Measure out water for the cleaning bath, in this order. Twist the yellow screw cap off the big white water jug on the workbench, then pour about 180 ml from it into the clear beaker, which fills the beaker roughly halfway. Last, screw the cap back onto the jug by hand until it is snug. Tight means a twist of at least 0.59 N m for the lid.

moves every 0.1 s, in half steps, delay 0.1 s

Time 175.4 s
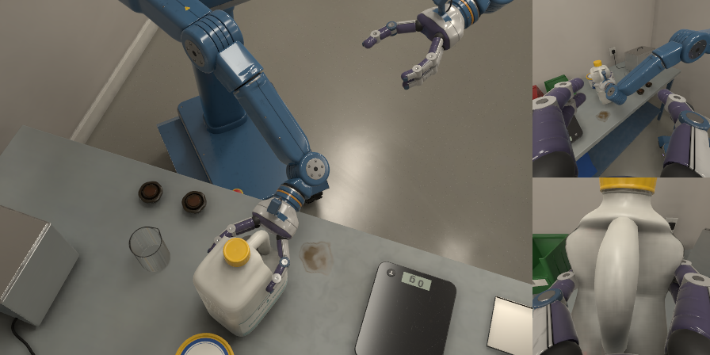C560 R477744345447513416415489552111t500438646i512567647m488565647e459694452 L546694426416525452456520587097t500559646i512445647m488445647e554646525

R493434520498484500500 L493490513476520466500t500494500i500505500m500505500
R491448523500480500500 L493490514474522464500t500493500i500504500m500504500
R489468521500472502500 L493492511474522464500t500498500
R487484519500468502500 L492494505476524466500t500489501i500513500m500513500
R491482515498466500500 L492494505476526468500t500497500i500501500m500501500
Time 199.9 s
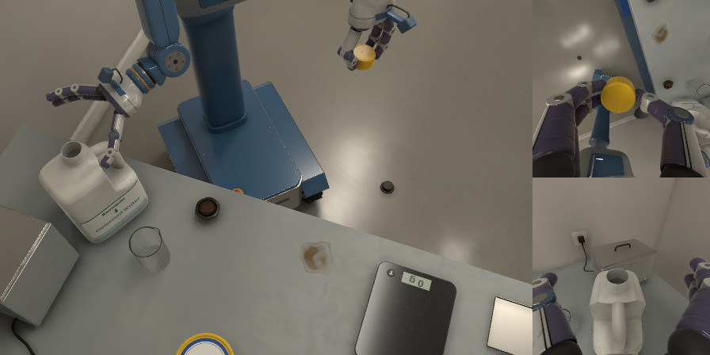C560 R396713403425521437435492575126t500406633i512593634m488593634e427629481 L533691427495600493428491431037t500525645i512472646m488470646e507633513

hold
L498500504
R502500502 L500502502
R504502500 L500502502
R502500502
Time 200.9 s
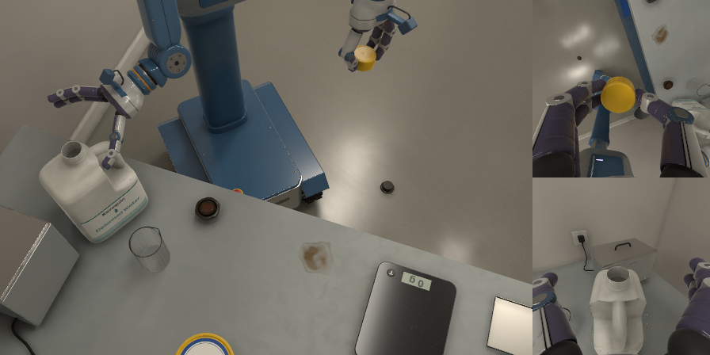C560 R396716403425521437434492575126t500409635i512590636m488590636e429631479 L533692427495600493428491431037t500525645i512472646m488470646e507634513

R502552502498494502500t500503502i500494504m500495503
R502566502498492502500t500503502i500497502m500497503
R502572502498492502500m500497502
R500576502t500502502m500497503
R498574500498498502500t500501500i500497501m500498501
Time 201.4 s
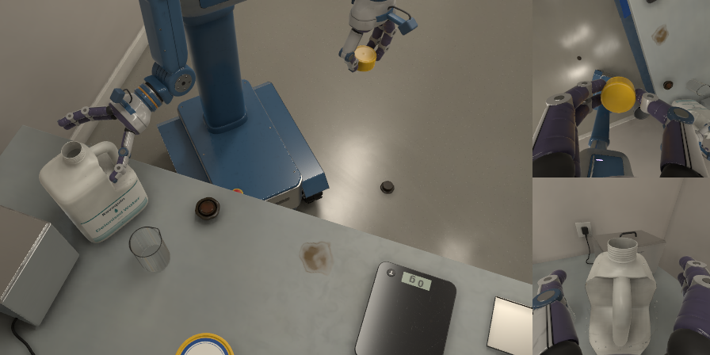C560 R397733402429518432430491571126t500416640i512583641m488585640e435643464 L533692427495600493428491431037t500525645i512472646m488470646e507634513

R494568498t500509504i500490504m500492504
R492558499t500502501i500498501m500497501
R490546497t500508504i500494503m500493503
R490534495t500516506i500489504m500487505
R490522495t500495498i500505498m500503499
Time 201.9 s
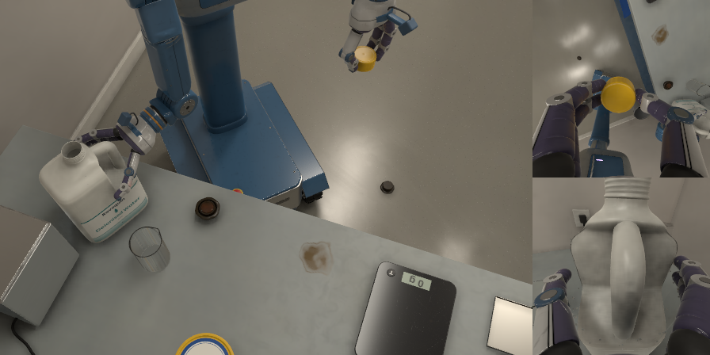C560 R395748400429517432430491571126t500426644i512575645m488576644e434656450 L533692427495600493428491431037t500525645i512472646m488470646e507634513

R490514497t500490496
R492508499
R494504498
hold
Lt500468486i500530488
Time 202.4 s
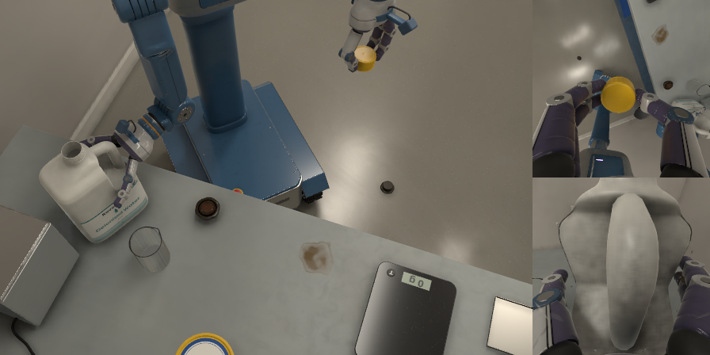C560 R394750399429517432430491571126t500416640i512583642m488582641e430659447 L533692427495600493428491431037t500525645i512472646m488470646e507634513

hold
hold
hold
Rt500509505i500495503m500496502
hold
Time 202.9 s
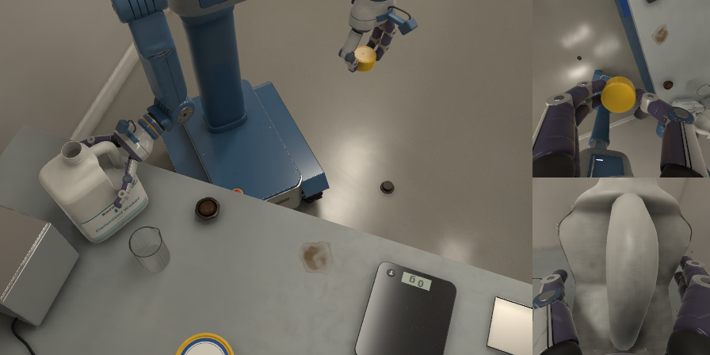C560 R394750399429517432430491571126t500418641i512582642m488582642e431659447 L533692427495600493428491431037t500525645i512472646m488470646e507634513

Ri500495503m500496502
Ri500495503m500498502
Ri500495503m500498502
Rt500496498i500495502m500497502
Rm500495503
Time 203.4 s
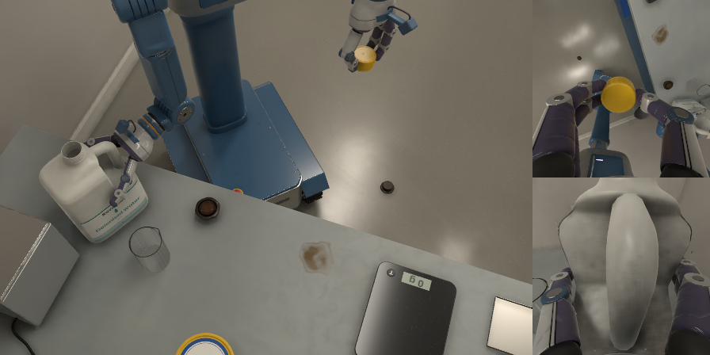C560 R394750399429517432430491571126t500424645i512575646m488578645e431659447 L533692427495600493428491431037t500525645i512472646m488470646e507634513

Ri500499500m500495502
Rm500495501
Rm500495500
Rm500495500
Rm500495500
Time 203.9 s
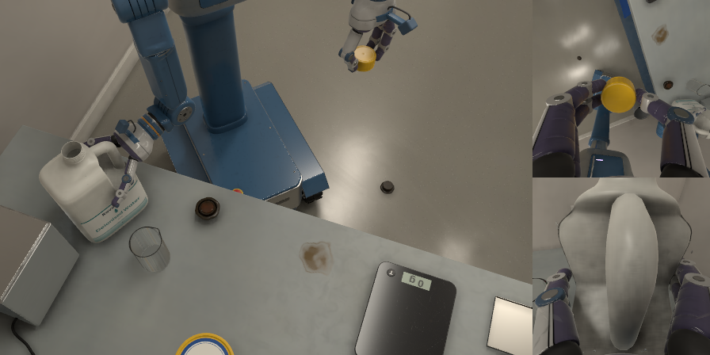C560 R394750399429517432430491571126t500421643i512575646m488569647e431659447 L533692427495600493428491431037t500525645i512472646m488470646e507634513

Rm500495500
Rt500502501i500498501m500499500
Rt500513505i500491503m500494502
Rt500527508i500480505m500483503
Rt500540507i500469506m500471504
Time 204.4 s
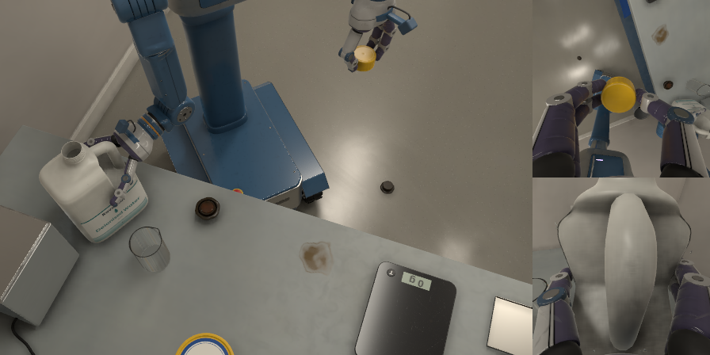C560 R394750399429517432430491571119t500431647i512570647m488565647e431659447 L533692427495600493428491431037t500525645i512472646m488470646e507634513

Rt500539504i500468505m500468503
Rt500538502i500468504m500465501
Rt500536502i500467504m500464501
hold
hold
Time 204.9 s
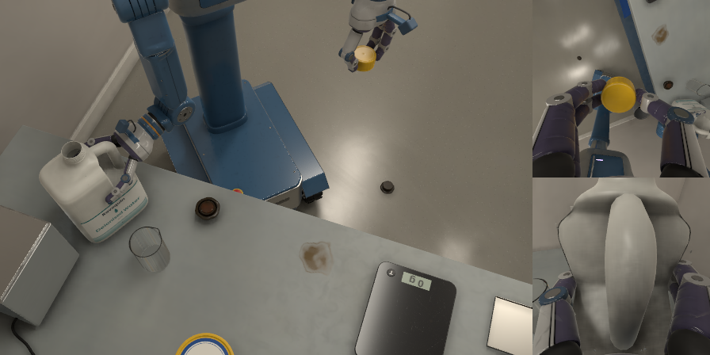C560 R394750399429517432430492571113t500436648i512567647m488564647e431659447 L533692427495600493428491431037t500525645i512472646m488470646e507634513

hold
hold
hold
hold
hold
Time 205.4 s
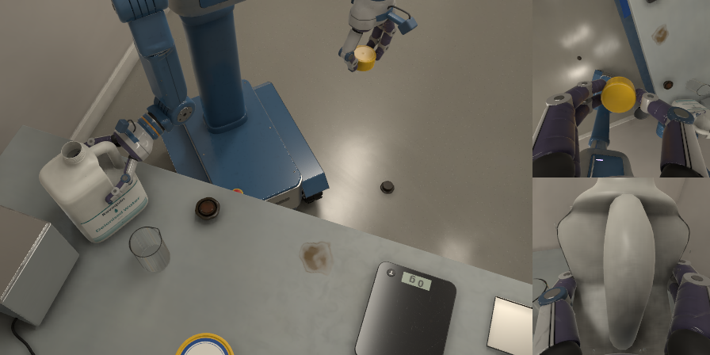C560 R394750399429517432430492571113t500435648i512566648m488564647e431659447 L533692427495600493428491431037t500525645i512472646m488470646e507634513

hold
hold
hold
hold
R498496500
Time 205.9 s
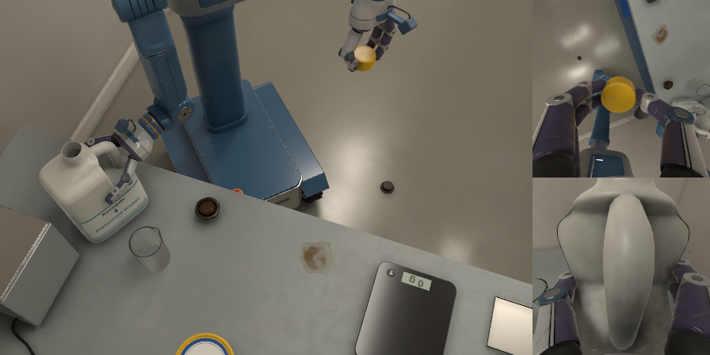C560 R394750399429517432430492571113t500436648i512566648m488564647e431659447 L533692427495600493428491431037t500525645i512472646m488470646e507634513

R498492500
R500486500
R500478502502500502500
R500472502504500506500
R502468504507500510500t500538502i500470503m500468501
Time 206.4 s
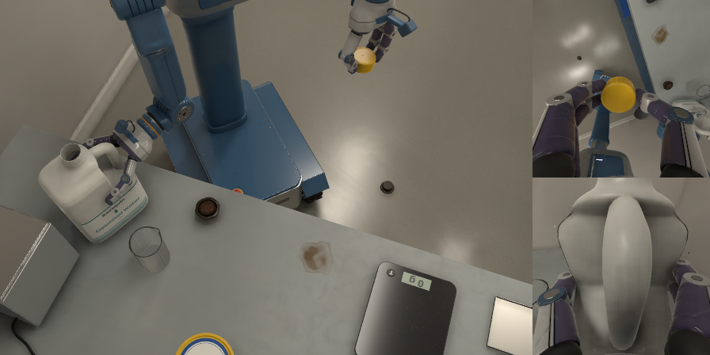C560 R394748398429518432430489571113t500435647i512566648m488563647e430656448 L533692426495600493428492431037t500525645i512472646m488470646e507634513

R508468505511500513500
R510472503513498515500
R512472501517498519500
R512476497519500521500
R512480497519500521500
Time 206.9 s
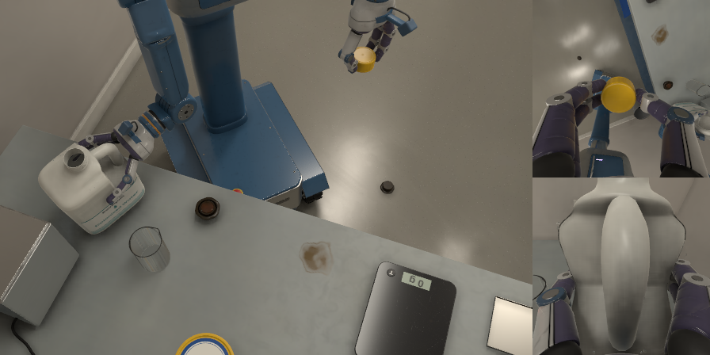C560 R396744396427517434433470567113t500434647i512565648m488563647e432653452 L533692426495600493428492431037t500525645i512472646m488470646e507634513

R510486499519500521500
R510484501520500523500
R510484501522500523500
R510484501519498519500
R508486503515498515500
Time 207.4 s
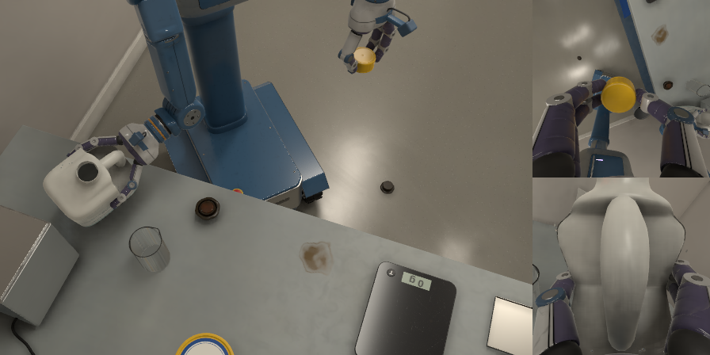C560 R398743394424516437439448560113t500433647i512564648m488562647e436653453 L533692426495600493428492431037t500525645i512472646m488470646e507634513

R506488504511500513500
R504488506507500512500
R503488508505500508500
hold
R501488508504500506500
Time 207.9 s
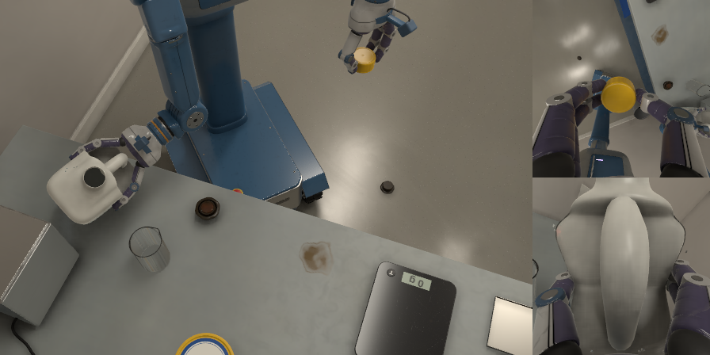C560 R399743393423516438442442557113t500433647i512564648m488562647e437654453 L533692426495600493428492431037t500525645i512472646m488470646e507634513

hold
hold
hold
hold
R501488512
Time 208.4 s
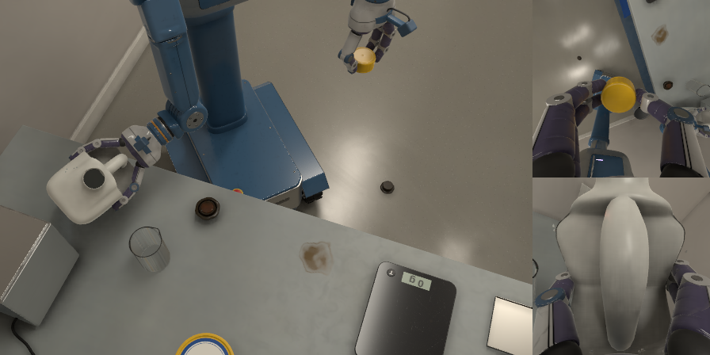C560 R399743393423516438442442557113t500433647i512564648m488562647e436654453 L533692426495600493428492431037t500525645i512472646m488470646e507634513

R501486514
hold
hold
hold
R503488508505500508500
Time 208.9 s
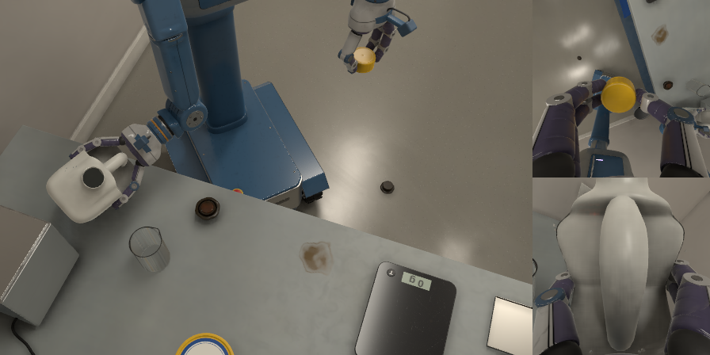C560 R399742394423516438442442557113t500433646i512564648m488562647e437654454 L533692426495600493428492431037t500525645i512472646m488470646e507634513

R503488508507500510500
R503488508509500511500
R505488508513500515500
R505488508515500519500
R507488508517500521500
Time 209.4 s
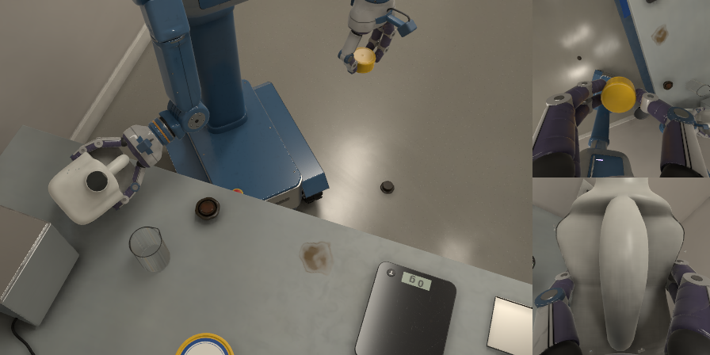C560 R400742394422514440447433553113t500432646i512563648m488561647e438655454 L533692426495600493428492431037t500525645i512472646m488470646e507634513

R506488506519498521500
R506490506521498521500
R507490508522500523500
R507488508522500525500
R506488506522500523500
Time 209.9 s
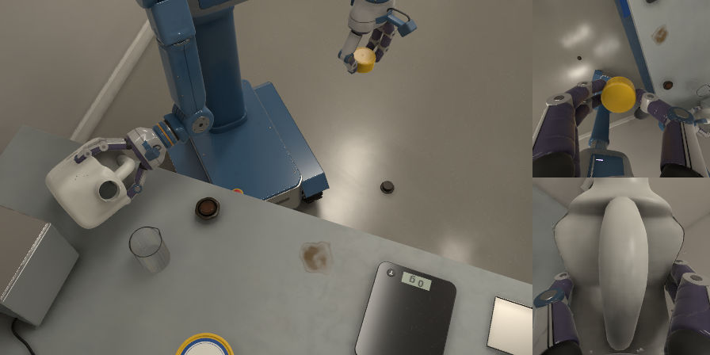C560 R401743393420512441458419540113t500431646i512562648m488560648e440657454 L533692426495600493428492431037t500525645i512472646m488470646e507634513

R506490506522500523500
R506490506522500523500
R506490506522498525500
R505492508520498525500
R503494510520500523500
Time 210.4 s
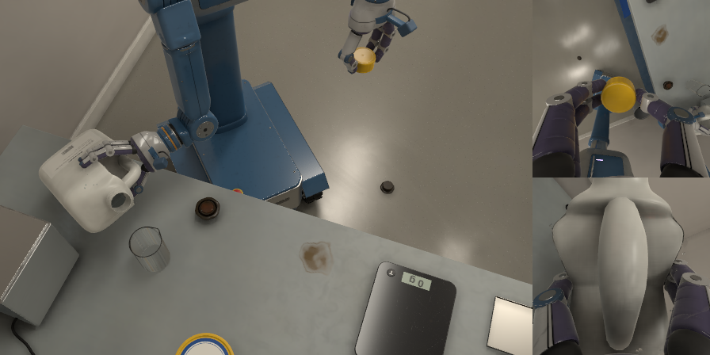C560 R402743392419508443472408526113t500430645i512562649m488559648e442659453 L533692426495600493428492431037t500525645i512472646m488470646e507634513

R501498510519500521500
R501500510517500521500
R501502510517500519500
R499504510517500519500
R499502510515500517500
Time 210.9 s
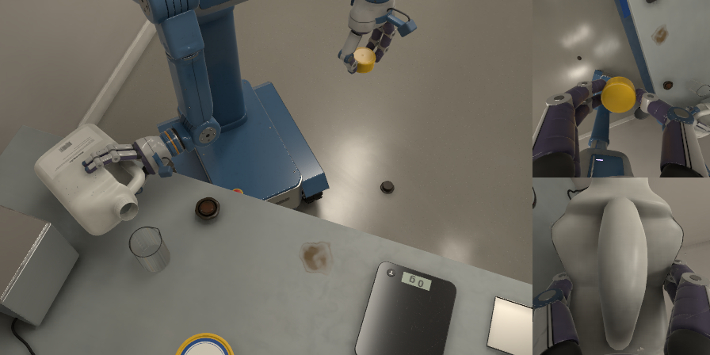C560 R402747393417506444484402513114t500430645i512561649m488559648e443664450 L533692426495600493428492431037t500525645i512472646m488470646e507634513

R499498510511500515500t500546502i500471501m500469499
R501494510509498511500
R501492508507498510500
R501490508
Rt500547502i500472500m500470498
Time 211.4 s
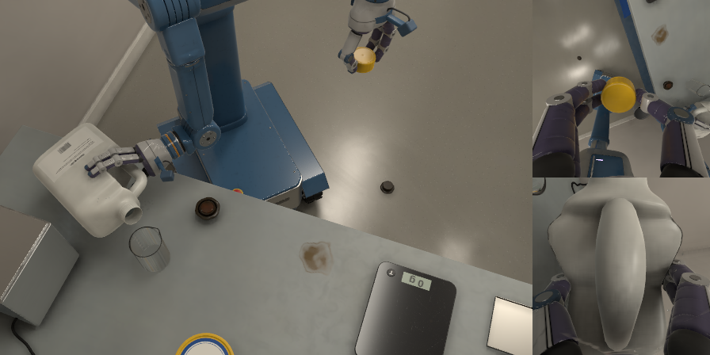C560 R402748393417504444489401509112t500429644i512559649m488557648e443666449 L533692426495600493428492431037t500525645i512472646m488470646e507634513

hold
hold
Rt500549502i500472500m500470498
hold
hold
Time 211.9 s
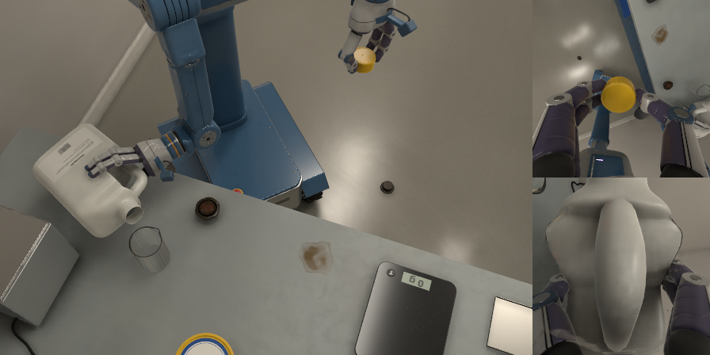C560 R402748393417504444489401509112t500428643i512558649m488556648e443666449 L533692426495600493428492431037t500525645i512472646m488470646e507634513

hold
Rt500550502i500471499m500469497
hold
hold
hold
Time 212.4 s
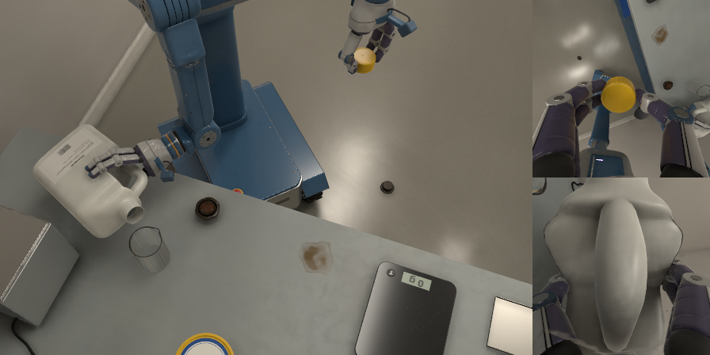C560 R402748393417504444489401509112t500427642i512557648m488555648e443666449 L533692426495600493428492431037t500525645i512472646m488470646e507634513

hold
hold
hold
hold
hold
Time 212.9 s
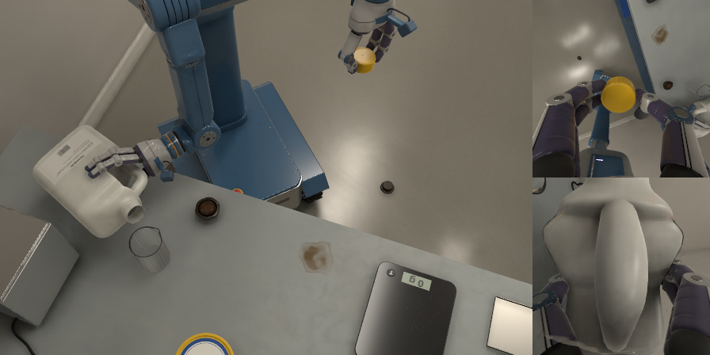C560 R402748393417504444489401509112t500427642i512557648m488555648e443666449 L533692426495600493428492431037t500525645i512472646m488470646e507634513

hold
hold
hold
hold
hold
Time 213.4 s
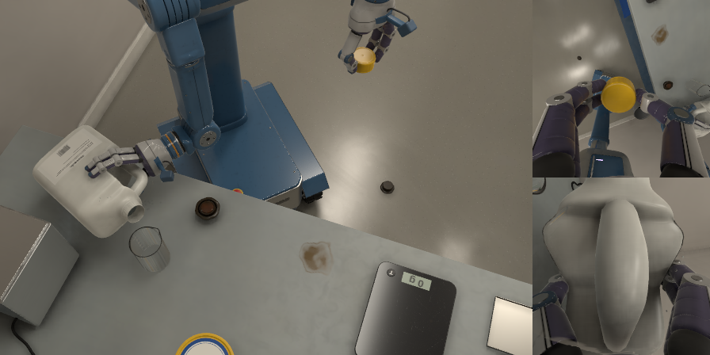C560 R402748393417504444489401509112t500427642i512557648m488555648e443666449 L533692426495600493428492431037t500525645i512472646m488470646e507634513

hold
hold
hold
hold
hold
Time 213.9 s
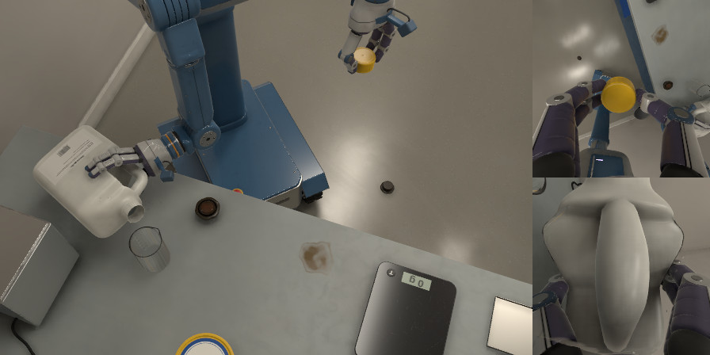C560 R402748393417504444489401509112t500427642i512557648m488555648e443666449 L533692426495600493428492431037t500525645i512472646m488470646e507634513

hold
hold
hold
hold
hold
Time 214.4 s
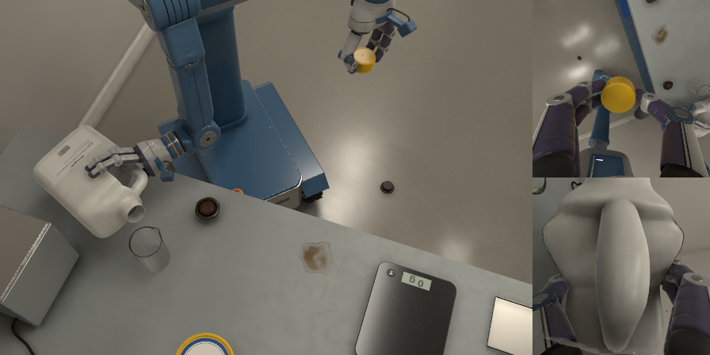C560 R402748393417504444489401509112t500427642i512557648m488555648e443666449 L533692426495600493428492431037t500525645i512472646m488470646e507634513

hold
hold
hold
hold
hold
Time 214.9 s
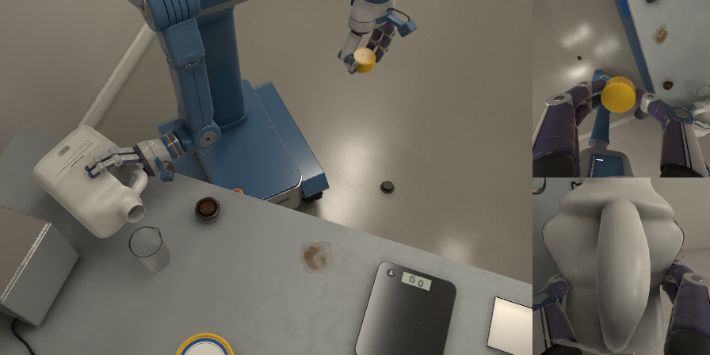C560 R402748393417504444489401509113t500427642i512557648m488555648e443666449 L533692426495600493428492431037t500525645i512472646m488470646e507634513

hold
hold
hold
hold
hold
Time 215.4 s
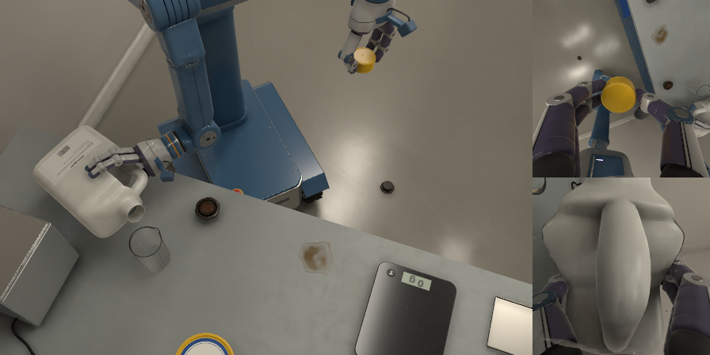C560 R402748393417504444489401509113t500427642i512557648m488555648e443666449 L533692426495600493428492431037t500525645i512472646m488470646e507634513

hold
hold
hold
hold
hold
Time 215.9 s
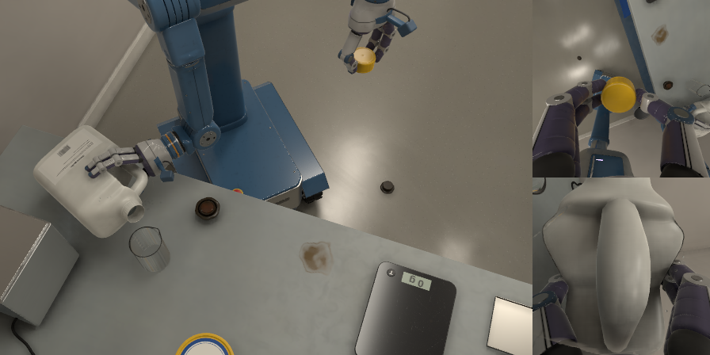C560 R402748393417504444489401509113t500427642i512557648m488555648e443666449 L533692426495600493428492431037t500525645i512472646m488470646e507634513

hold
hold
hold
hold
hold
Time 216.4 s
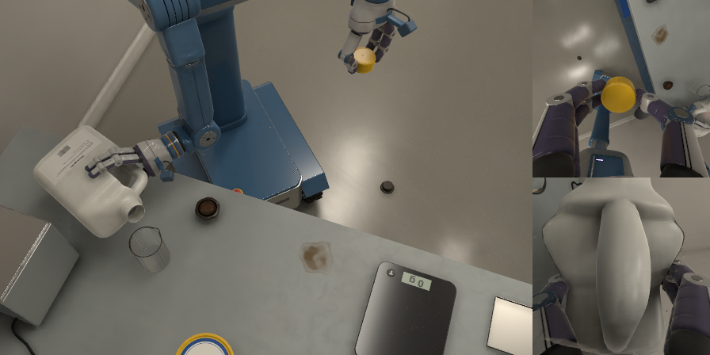C560 R402748393417504444489401509113t500427642i512558648m488555648e443666449 L533692426495600493428492431037t500525645i512472646m488470646e507634513

hold
hold
R501490508505500508500
R499490508505500510500
R498492506505500510500
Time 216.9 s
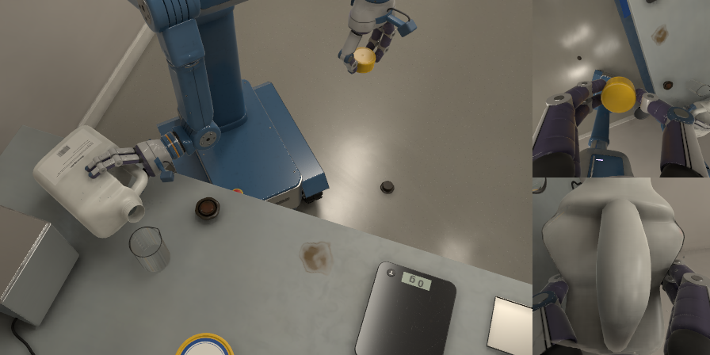C560 R401749393417504444490401508113t500427642i512558648m488555648e443666449 L533692426495600493428492431037t500525645i512472646m488470646e507634513

R498492506507500510500
R496492506509500511500
R494492506509500511500
R494494504507500512500
R494494504509500511500
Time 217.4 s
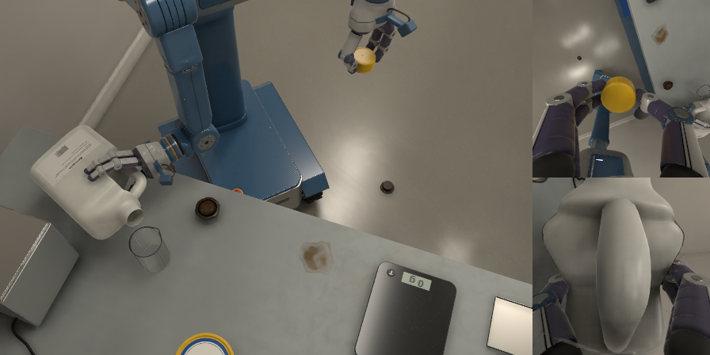C560 R400750392417503444494400504113t500427642i512558648m488555648e441668447 L533692426495600493428492431037t500525645i512472646m488470646e507634513

R494494506509498511500
R496492506507498510500
R499492508505500510500
R499490508
R501488508505500508500
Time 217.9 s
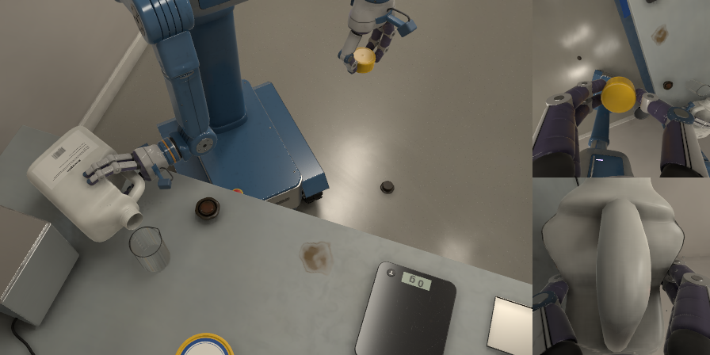C560 R399751392417502444498400500113t500427642i512557648m488555648e440670445 L533692426495600493428492431037t500525645i512472646m488470646e507634513

hold
hold
R501488508
hold
hold
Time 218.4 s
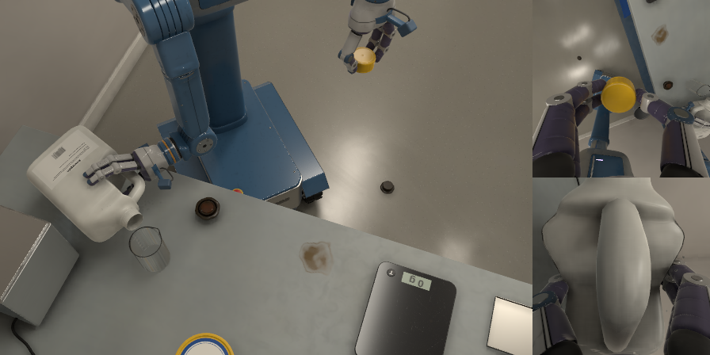C560 R399751392417502444498400499113t500427642i512557648m488555648e440670445 L533692426495600493428492431037t500525645i512472646m488470646e507634513

hold
hold
hold
hold
R501488508
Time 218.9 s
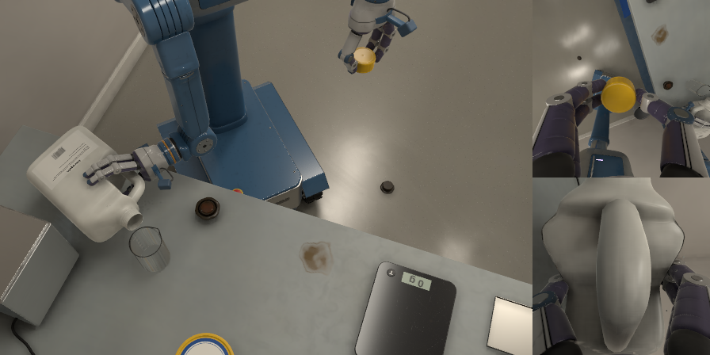C560 R399751392417502444498400499113t500427642i512557648m488555648e440670445 L533692426495600493428492431037t500525645i512472646m488470646e507634513

R501488508505500510500
R501490508507500510500
R501490508507500510500
hold
hold
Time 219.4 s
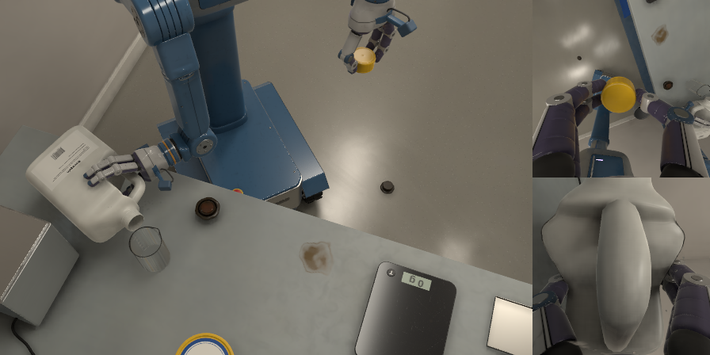C560 R399752392417501444500400497113t500427642i512557648m488555648e440670445 L533692426495600493428492431037t500525645i512472646m488470646e507634513

hold
hold
hold
hold
hold
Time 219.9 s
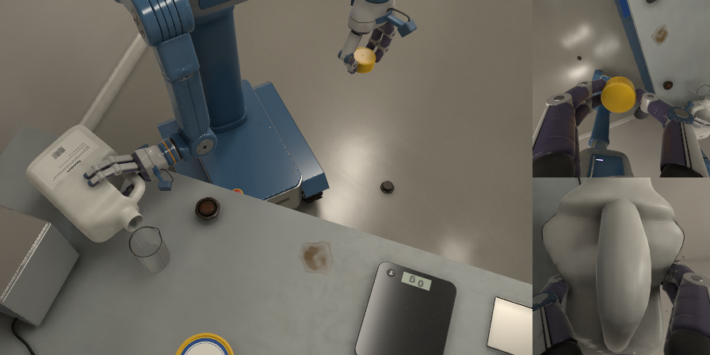C560 R399752392417501444500400497112t500427642i512557648m488555648e440670445 L533692426495600493428492431037t500525645i512472646m488470646e507634513

R501488508505500508500
R501490508
R503490508505498508500
hold
R501488508
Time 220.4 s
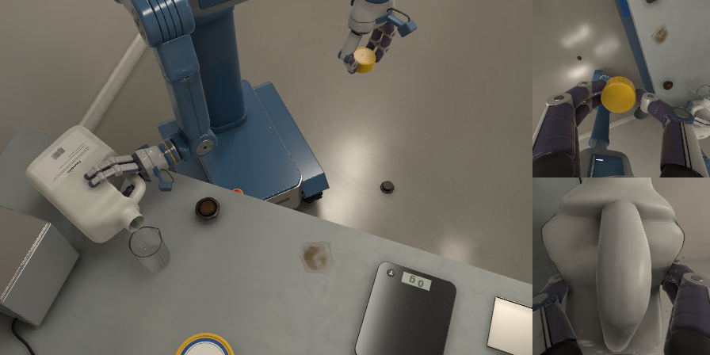C560 R399752392417501444502400496113t500427642i512557648m488555648e440671445 L533692426495600493428492431037t500525645i512472646m488470646e507634513

hold
hold
hold
hold
hold
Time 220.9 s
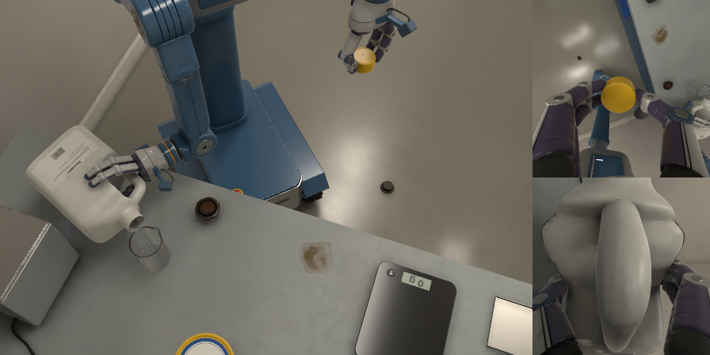C560 R399752392417501444502400496113t500427642i512557648m488555648e440671445 L533692426495600493428492431037t500525645i512472646m488470646e507634513

hold
hold
R501486508505500508500
hold
R503486508505500508500
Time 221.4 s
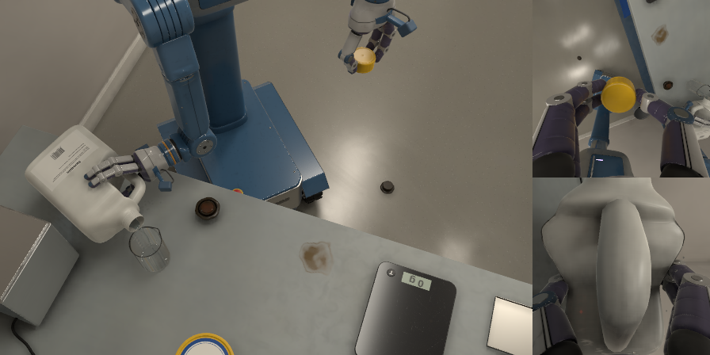C560 R399752392417501444503400495113t500427642i512557648m488555648e440671445 L533692426495600493428492431037t500525645i512472646m488470646e507634513

R503486508
hold
hold
hold
hold
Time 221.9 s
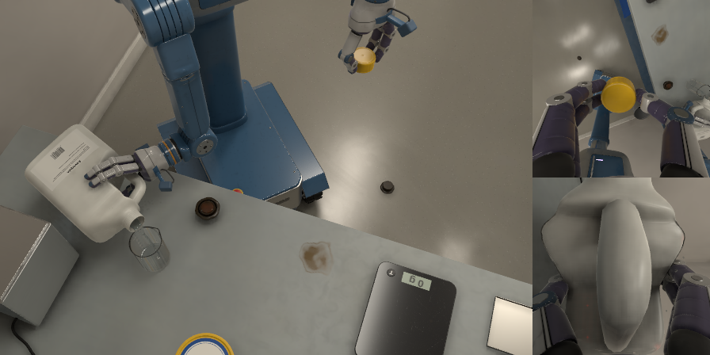C560 R399752392417501444503400494113t500427642i512557648m488555648e440671445 L533692426495600493428492431037t500525645i512472646m488470646e507634513

hold
hold
hold
hold
R501486508
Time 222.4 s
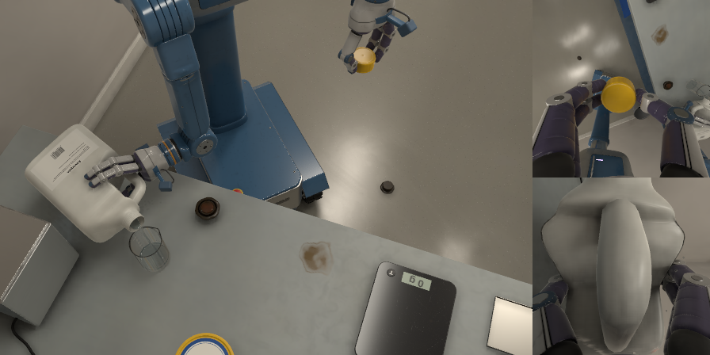C560 R399752392417501444503400494113t500427642i512557648m488555648e440671445 L533692426495600493428492431037t500525645i512472646m488470646e507634513

R501486508503500508500
hold
hold
hold
hold
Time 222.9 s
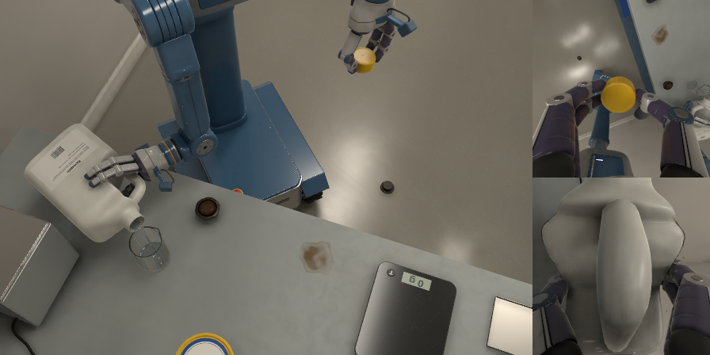C560 R399751392417500444504400494113t500427642i512557648m488555648e440671445 L533692426495600493428492431037t500525645i512472646m488470646e507634513

R501488508502500506500
hold
hold
hold
hold
